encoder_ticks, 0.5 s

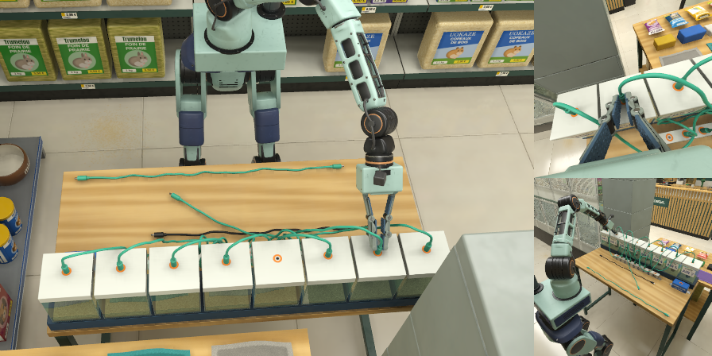R joints -44 49 -22 74 -19 21 50, 745 312 1015, 70 1 -71, 1 -100 0, 12. Torso joints 372. Camera 1407 -89 2280, -56 10 -82, 9 99 6
1550,2604,1798,2894,1832,2290,2613,12,372

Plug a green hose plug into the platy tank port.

1546,2603,1793,2896,1831,2289,2617,24,373
